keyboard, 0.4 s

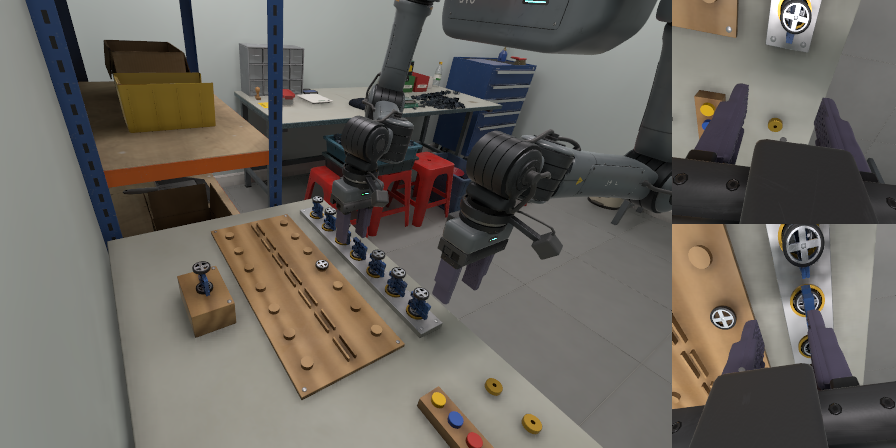R 71 409 617, -1 100 0, 85 0 53, 40. L 228 360 413, 0 100 0, 85 0 53, 60. Base. Camera 481, 5 53 84, 100 -9 0

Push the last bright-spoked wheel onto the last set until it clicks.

R> a45 f17 s30
